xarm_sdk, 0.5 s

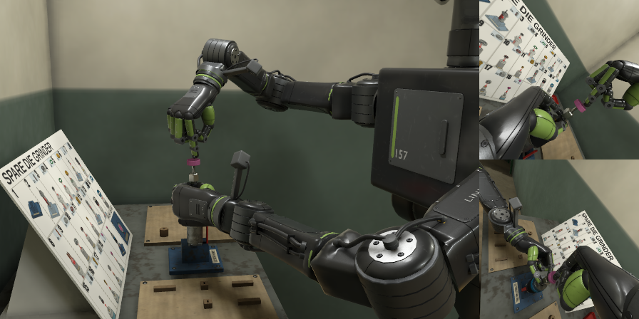R 434 -268 239, -1 0 -100, 82 57 -1, 0, tips 21 44 80, 17 48 125, 6 44 74, -10 41 66, -23 38 60. L 438 -260 169, -28 -96 -3, -96 28 1, 1, tips 15 -35 124, 16 -59 125, 6 -44 73, -10 -40 64, -22 -39 58. Base. Camera 651 616 415, -33 -92 -20, -94 33 2
right.set_servo_cartesian([433.6, -268.3, 239.4, -179.2, -0.3, 124.7])
right.set_gripper_position(0)
right.move_thumb(20.9, 43.8, 80.3)
right.move_index(17.1, 48.2, 124.7)
right.move_middle(6.1, 43.8, 74.4)
right.move_ring(-10.1, 40.5, 66.0)
right.move_little(-22.5, 38.5, 59.6)
left.set_servo_cartesian([438.1, -260.1, 168.6, 168.4, -88.2, -94.7])
left.set_gripper_position(7)
left.move_thumb(15.4, -35.4, 123.9)
left.move_index(15.7, -58.7, 125.0)
left.move_middle(6.4, -43.6, 72.9)
left.move_ring(-9.7, -40.1, 64.2)
left.move_little(-21.6, -39.4, 58.1)
base.move(0.0, 0.0, 0.0)

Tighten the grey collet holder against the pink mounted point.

right.move_thumb(21.5, 43.7, 80.8)
right.move_index(16.8, 49.0, 124.8)
right.move_middle(6.1, 43.6, 75.2)
right.move_ring(-10.1, 40.5, 65.9)
right.move_little(-22.7, 38.4, 59.7)
left.set_servo_cartesian([434.9, -258.7, 168.3, 169.6, -88.2, -95.8])
left.set_gripper_position(0)
left.move_thumb(21.8, -78.9, 98.2)
left.move_index(27.4, -13.4, 91.5)
left.move_middle(6.5, -43.7, 67.1)
left.move_ring(-9.6, -40.0, 58.6)
left.move_little(-20.9, -39.7, 54.0)
